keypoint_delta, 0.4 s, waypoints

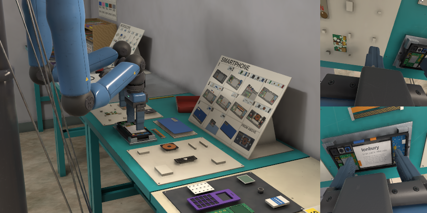R -93 538 1471, -1 100 0, 41 0 -91, 84. L -153 518 1648, 0 100 0, 41 0 -91, 0. Base. Camera 585, 0 31 95, 100 0 0

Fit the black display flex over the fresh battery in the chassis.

R507494496511500461489500540 L500500500502500496498500504 B500500500
